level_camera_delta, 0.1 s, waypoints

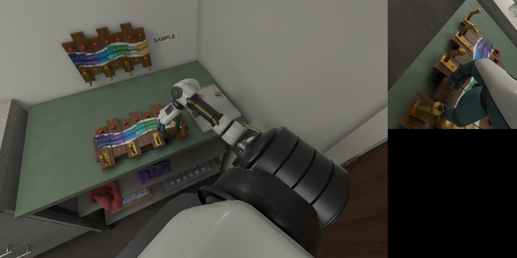R -106 631 456, 0 100 6, -89 2 -45, 37, tips 20 24 124, 24 76 126, 6 76 126, -10 40 66, -22 39 60. Base. Head -48 54. Camera 685, 0 81 59, 100 0 0

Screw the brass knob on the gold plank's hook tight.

R498500505496474499499t492500500i500500500m500501500r500500499l500500500 B500500500 E503500
